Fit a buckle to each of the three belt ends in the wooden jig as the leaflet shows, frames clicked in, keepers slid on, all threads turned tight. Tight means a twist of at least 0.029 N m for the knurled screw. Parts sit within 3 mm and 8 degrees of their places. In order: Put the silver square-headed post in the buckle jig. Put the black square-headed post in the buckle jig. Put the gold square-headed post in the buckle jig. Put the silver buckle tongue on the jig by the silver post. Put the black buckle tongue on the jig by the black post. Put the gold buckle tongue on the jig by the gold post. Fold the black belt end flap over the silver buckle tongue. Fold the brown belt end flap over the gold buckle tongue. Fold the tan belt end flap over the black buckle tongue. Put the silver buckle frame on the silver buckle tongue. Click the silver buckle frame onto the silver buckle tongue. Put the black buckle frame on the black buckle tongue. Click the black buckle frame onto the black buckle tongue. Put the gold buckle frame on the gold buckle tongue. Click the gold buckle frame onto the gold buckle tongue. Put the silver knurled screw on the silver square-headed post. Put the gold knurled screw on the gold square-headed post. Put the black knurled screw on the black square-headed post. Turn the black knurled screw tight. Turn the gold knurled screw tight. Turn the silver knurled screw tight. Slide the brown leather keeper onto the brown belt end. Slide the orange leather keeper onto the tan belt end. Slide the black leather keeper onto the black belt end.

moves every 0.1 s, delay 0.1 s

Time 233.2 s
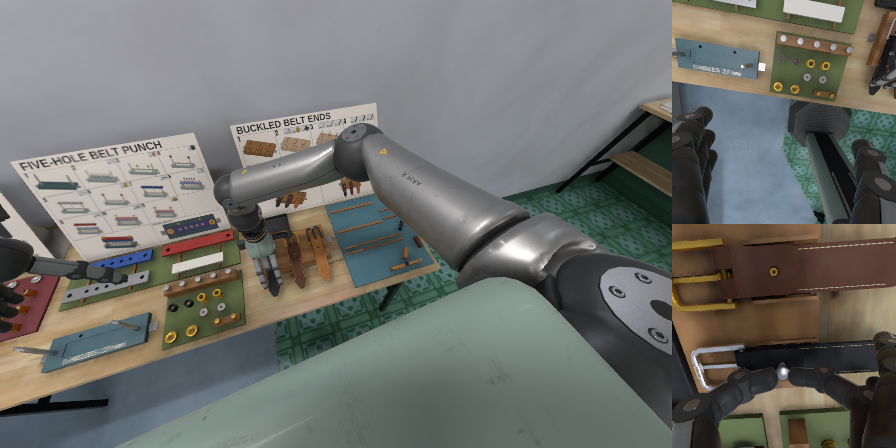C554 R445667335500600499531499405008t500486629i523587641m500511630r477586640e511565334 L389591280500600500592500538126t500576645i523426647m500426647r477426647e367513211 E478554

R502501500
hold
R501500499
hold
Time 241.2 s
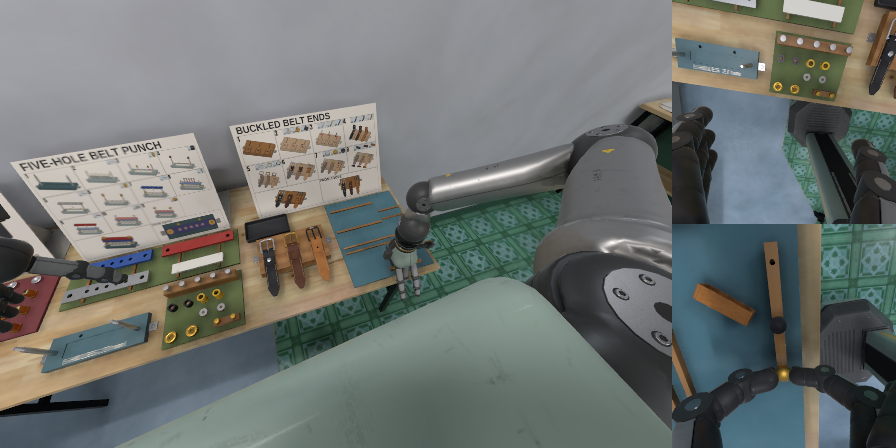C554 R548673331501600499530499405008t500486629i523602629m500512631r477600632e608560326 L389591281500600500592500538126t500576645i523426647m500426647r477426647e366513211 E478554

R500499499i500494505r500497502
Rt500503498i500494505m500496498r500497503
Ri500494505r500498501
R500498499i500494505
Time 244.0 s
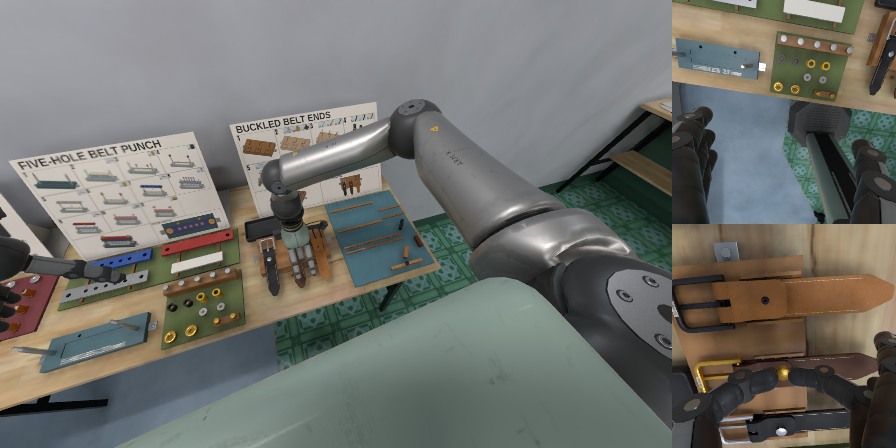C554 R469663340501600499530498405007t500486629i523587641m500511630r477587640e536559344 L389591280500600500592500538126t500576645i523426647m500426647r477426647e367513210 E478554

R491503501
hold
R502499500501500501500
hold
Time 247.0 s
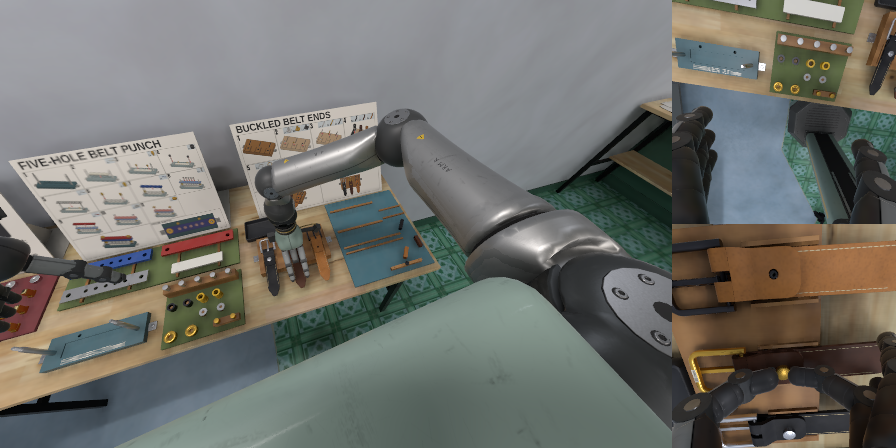C554 R465667341500600499530499405007t500486629i523589639m500511631r477589639e530562342 L389591280500600500592500538126t500576645i523426647m500426647r477426647e367513210 E478554

hold
R501501499
hold
hold
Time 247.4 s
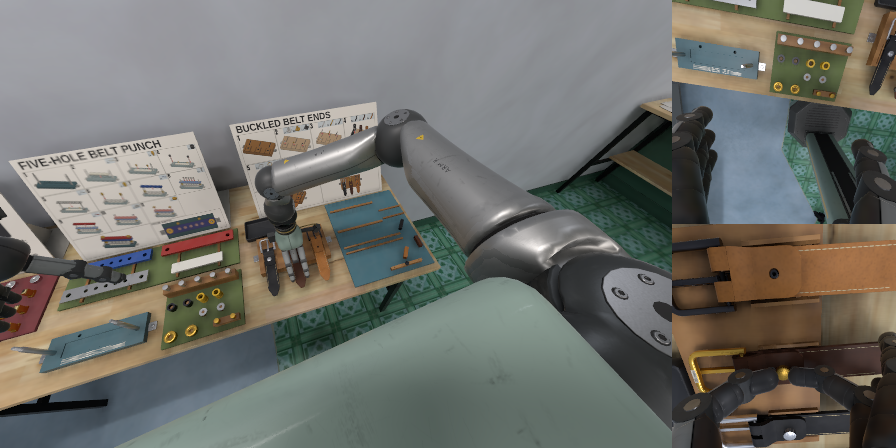C554 R465668341500600500530500405007t500486629i523590639m500511631r477590639e530563342 L389591280500600500592500538126t500576645i523426647m500426647r477426647e367513211 E478554

Ri500501499m500497499
Rt500501500i500501500m500499500
Rt500499500i500500501m500501500
Ri500499500
Rt500498500i500499500m500502500
Rt500498500
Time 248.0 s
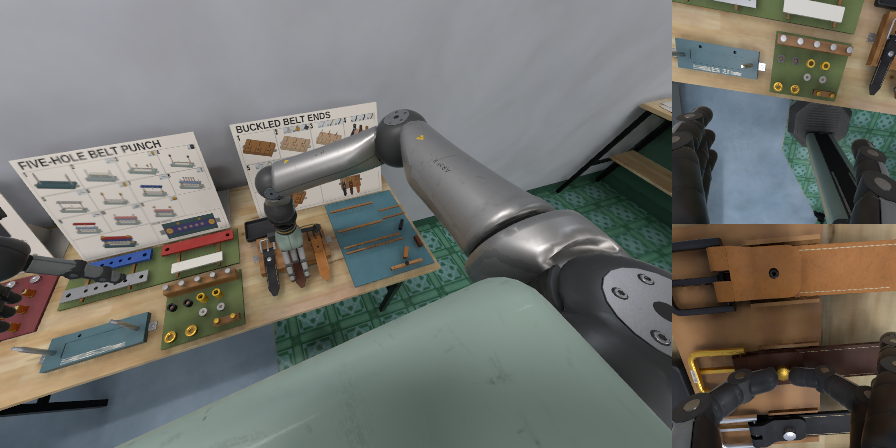C554 R465668341500600500530499405008t500486629i523590639m500512630r477590639e530563342 L389591280500600500592500538126t500576645i523426647m500426647r477426647e367513211 E478554

Rt500496500i500501500m500503500
Rt500497500
Rt500498500i500505496m500503500r500506496
Ri500506495r500509493
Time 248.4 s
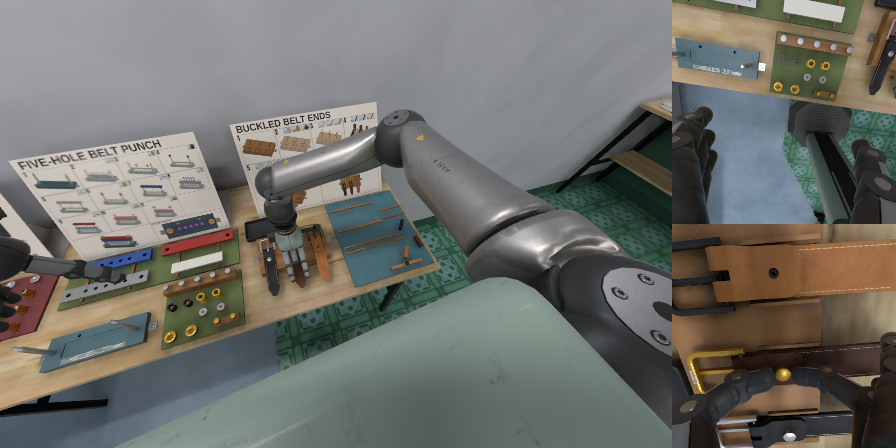C554 R465668341500600500530499405014t500483629i523591638m500514631r477590639e530563342 L389591280500600500592500538126t500576645i523426647m500426647r477426647e367513210 E478554

Rm500501500r500510493
Ri500508493r500507494
Ri500506495r500505496
Ri500505496
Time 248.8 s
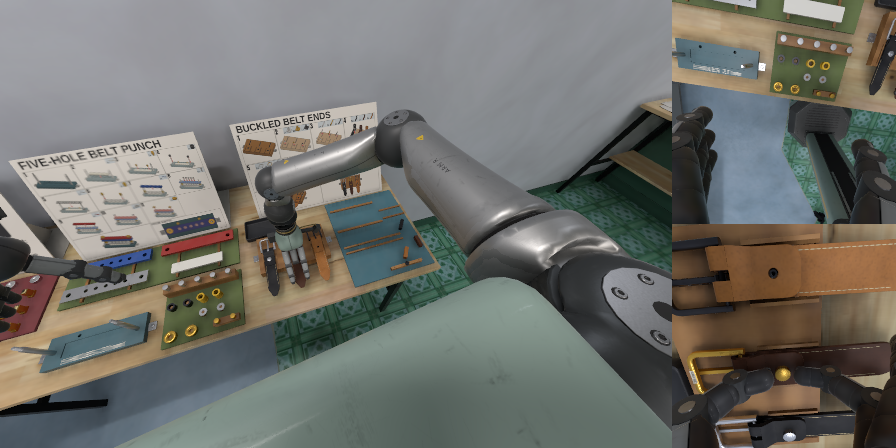C554 R465668341500600499530499405016t500482629i523597633m500516631r477600632e530563342 L389591280500600500592500538126t500576645i523426647m500426647r477426647e367513210 E478554

hold
hold
R501495500
R503491500
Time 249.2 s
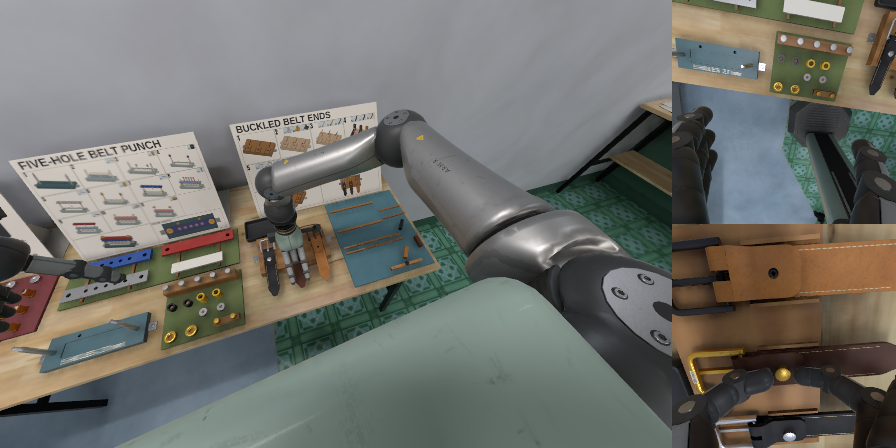C554 R465668341500600499530499405016t500482629i523602629m500516631r477603629e530563342 L389591280500600500592500538126t500576645i523426647m500426647r477426647e367513210 E478554

R513490499
R526493497499499500500
R539496496499497500500
R548498496500496499500
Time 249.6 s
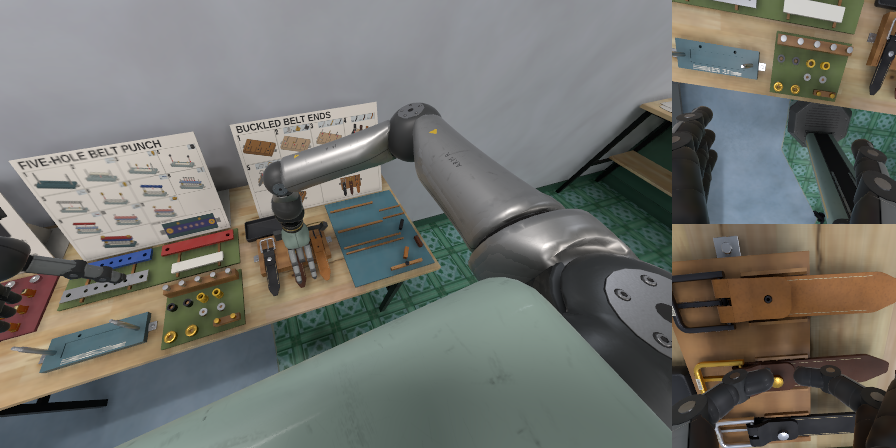C554 R472664340500600499532499405016t500482629i523602629m500516631r477603629e536561344 L389591280500600500592500538126t500576645i523426647m500426647r477426647e368513211 E478554

R551499496500496500500
R551499496500496500500
R551499495500496500500e545492499
R551499495499496500500e544494496
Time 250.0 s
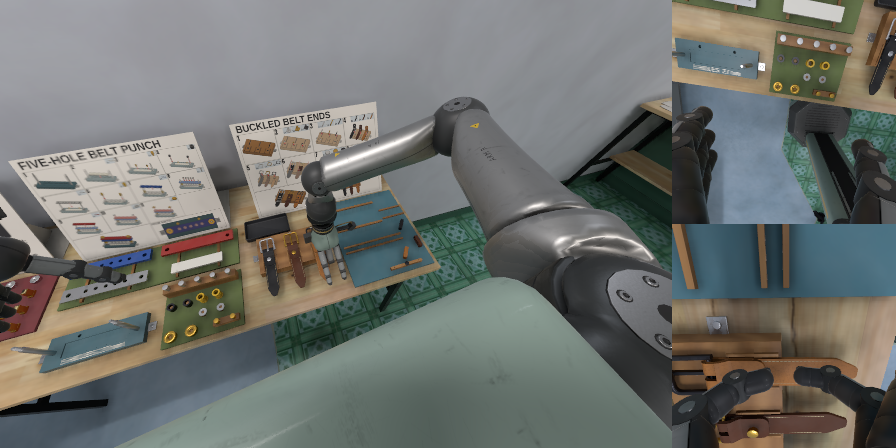C554 R493664339500600500537499407016t500482629i523602629m500516631r477603629e555559345 L389591280500600500592500538126t500576645i523426647m500426647r477426647e367513210 E478554

R551499496499496500500e545495493
R551500495500496500500e545496490
R551500495500496500500e547498486
R551499495500496499500e547497484
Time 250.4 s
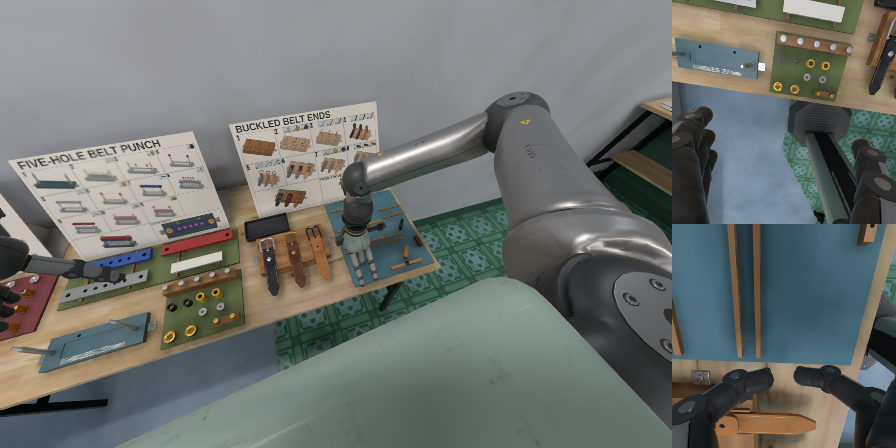C554 R515664337500600500543499410016t500482629i523602629m500516631r477603629e576556343 L389590280500600500592500538126t500576645i523426647m500426647r477426647e367513210 E478554

R552499495500496499500
R551500495499496500500
R550499496500496500500
R549501495500496500500
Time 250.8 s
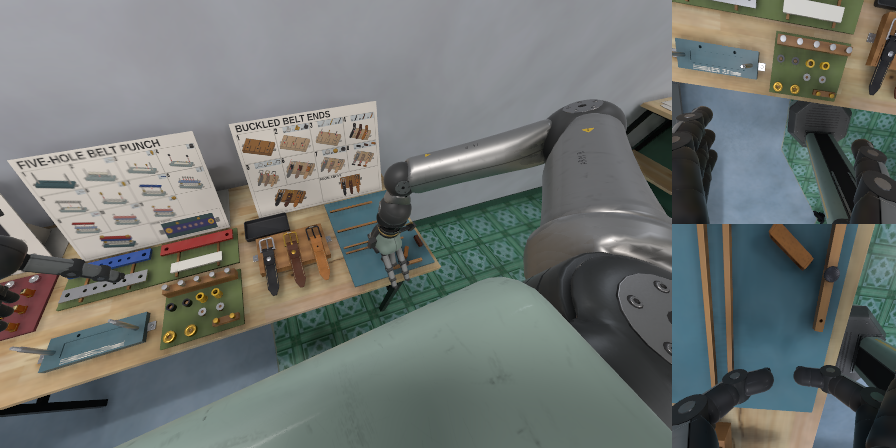C554 R538663336501600499549499413016t500482629i523602629m500516631r477603629e598555334 L389590280500600500592500538126t500576645i523426647m500426647r477426647e367512210 E478554

R545501496500496500500
R537502496500497500500
R527505497
R518507498500499499500
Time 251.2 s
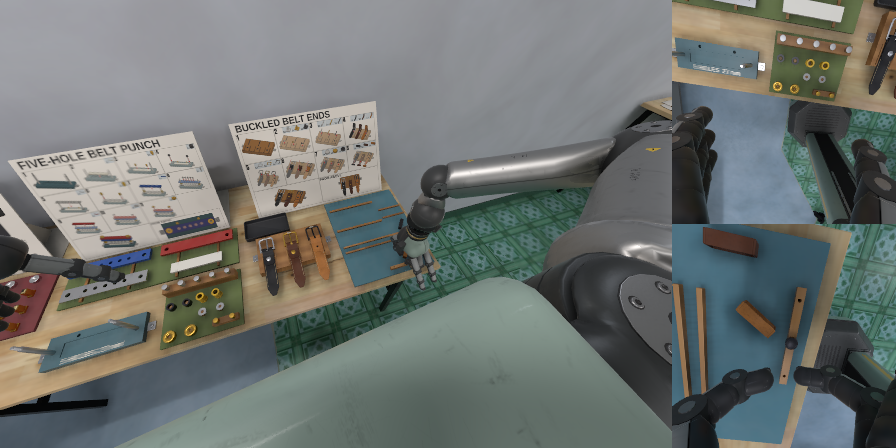C554 R555664335500600499553499415016t500482629i523602629m500516631r477603629e615555320 L389590281500600500592500538126t500576645i523426647m500426647r477426647e366512211 E478554

R509504499
R503501499
R500499499500500500500
hold
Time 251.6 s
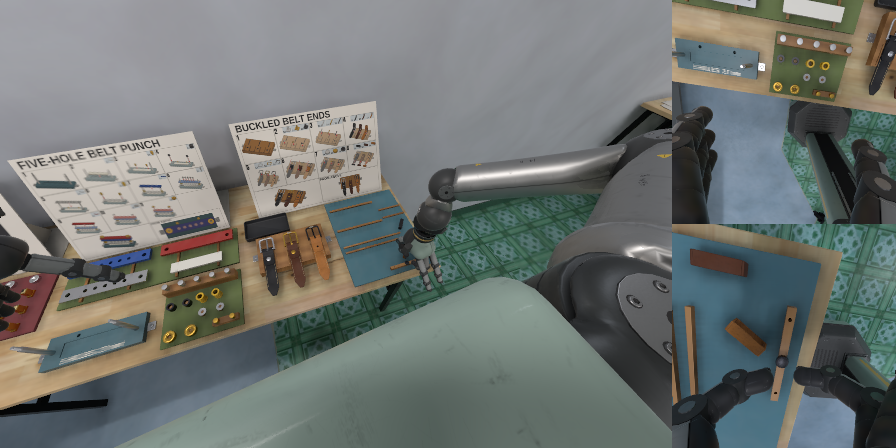C554 R559666334501600499554499416016t500482629i523602629m500516631r477603629e618556317 L389590281500600500592500538126t500576645i523426647m500426647r477426647e367512211 E478554

R500500499
R500506499
R500511499
R499512499
R500510499
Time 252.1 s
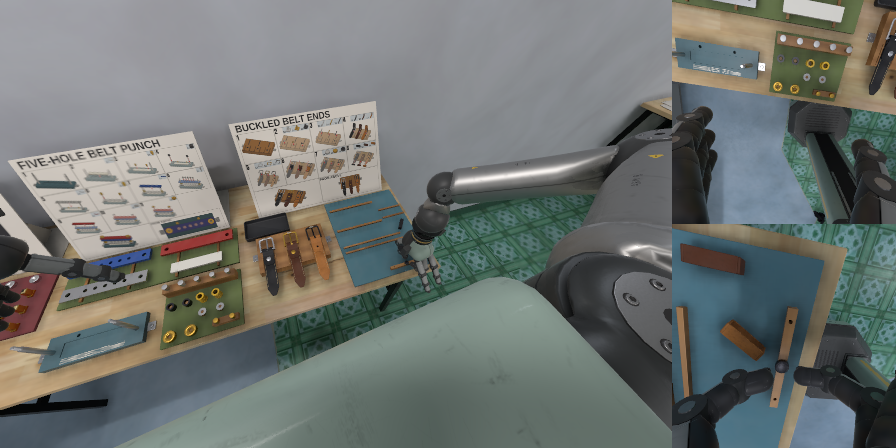C554 R559669334501600499554499416016t500482629i523602629m500516631r477603629e617557318 L389590281500600500592500538126t500576645i523426647m500426647r477426647e367512211 E478554

R500505499
R500501499
hold
hold
hold
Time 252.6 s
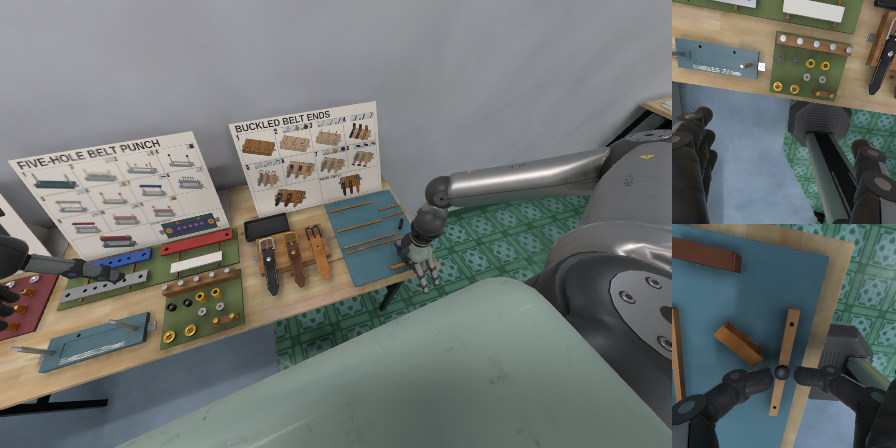C554 R559672334501600499554499416016t500482629i523602629m500516631r477603629e616558318 L389590281500600500592500538126t500576645i523426647m500426647r477426647e367512211 E478554

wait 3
R500499500500499501500
hold
R500499499500500500500
hold
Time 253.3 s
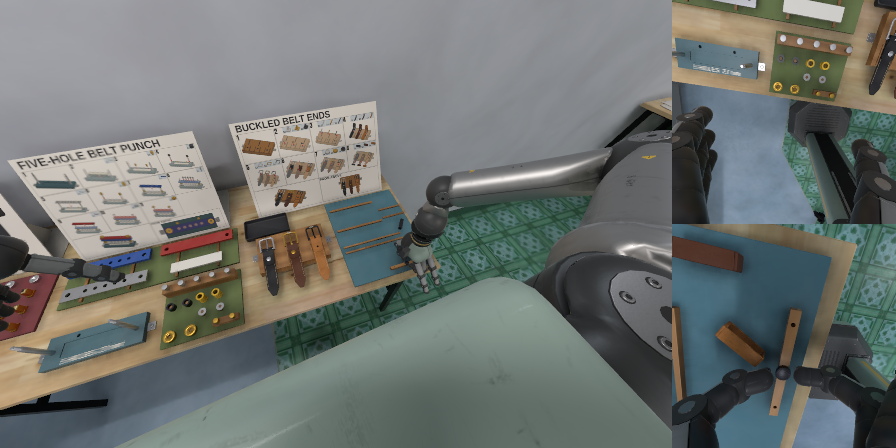C554 R559672335500600499554499416016t500482629i523602629m500516631r477603629e617558318 L389590281500600500592500538126t500576645i523426647m500426647r477426647e367512211 E478554

Rt500504500m500496500
Rt500505500m500495500
Rm500495500
Rt500504500m500495500
